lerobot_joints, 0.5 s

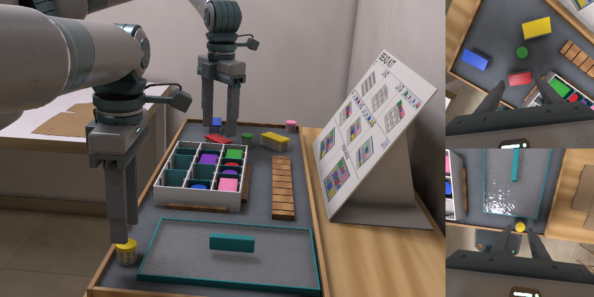R joints 99 45 -101 135 -89 82 -93, 431 -184 857, 0 0 -100, 5 -100 0, 45. L joints 114 58 -121 123 -85 75 -73, 495 322 857, 0 0 -100, 72 -70 0, 84. Torso joints 603. Camera 658 -803 1228, -13 93 -35, 99 15 4
{"right_j1.pos": 98.7, "right_j2.pos": 44.9, "right_j3.pos": -100.7, "right_j4.pos": 135.4, "right_j5.pos": -89.2, "right_j6.pos": 82.3, "right_j7.pos": -92.7, "right_grip.pos": 36, "left_j1.pos": 114.1, "left_j2.pos": 58.4, "left_j3.pos": -121.1, "left_j4.pos": 123.3, "left_j5.pos": -85.4, "left_j6.pos": 74.8, "left_j7.pos": -73.3, "left_grip.pos": 65, "t1.pos": 602.6}

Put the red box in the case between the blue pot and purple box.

{"right_j1.pos": 98.7, "right_j2.pos": 44.9, "right_j3.pos": -100.7, "right_j4.pos": 135.4, "right_j5.pos": -89.2, "right_j6.pos": 82.3, "right_j7.pos": -92.7, "right_grip.pos": 36, "left_j1.pos": 111.7, "left_j2.pos": 58.2, "left_j3.pos": -121.7, "left_j4.pos": 123.3, "left_j5.pos": -87.7, "left_j6.pos": 73.0, "left_j7.pos": -71.6, "left_grip.pos": 65, "t1.pos": 602.6}
